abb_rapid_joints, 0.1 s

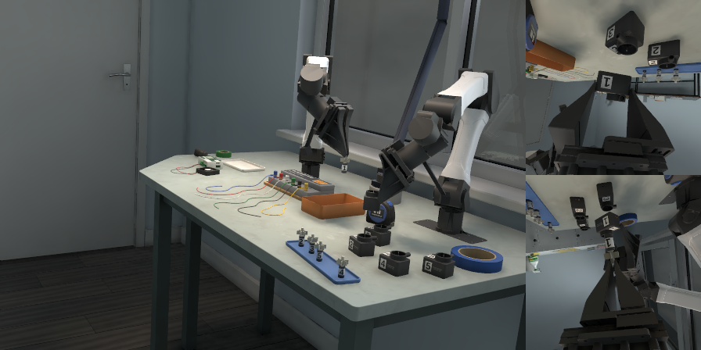R joints 49 27 70 34 47 -32, 333 164 199, -15 86 -48, -98 -18 -3, 5. L joints -19 -25 133 48 47 -59, 308 291 114, 51 -55 -66, 75 66 3, 55. Camera 1367 1314 466, -55 -80 -22, -83 55 7
T_ROB_R: MoveAbsJ [49.1,27.2,70.0,33.7,47.5,-32.4], vmax, fine, tool0;
T_ROB_R: g_MoveTo 5.0;
T_ROB_L: MoveAbsJ [-19.0,-25.4,133.0,47.8,46.8,-58.5], vmax, fine, tool0;
T_ROB_L: g_MoveTo 55.4;

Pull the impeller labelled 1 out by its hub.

T_ROB_R: g_MoveTo 1.5;
T_ROB_L: MoveAbsJ [-27.3,-25.4,133.2,47.5,46.3,-58.7], vmax, fine, tool0;
T_ROB_L: g_MoveTo 45.4;
